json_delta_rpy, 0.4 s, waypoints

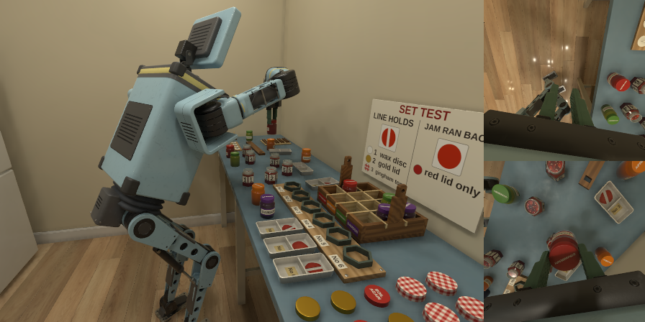R 577 -57 231, 0 -1 -100, 97 25 0, 47. L 330 312 224, -1 0 -100, 75 -66 -1, 22. Base. Camera -410 -960 460, 62 72 -32, 76 -65 -1

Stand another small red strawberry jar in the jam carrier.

{"right": {"position": {"x": -10.7, "y": -88.4, "z": 41.4}, "rotation": {"roll": 0.0, "pitch": -0.1, "yaw": -2.5}, "grip": 0.34}, "left": {"position": {"x": -0.1, "y": -0.2, "z": -0.1}}, "base": {"forward": 0.1, "left": 0.1, "turn_left": 0.0}}
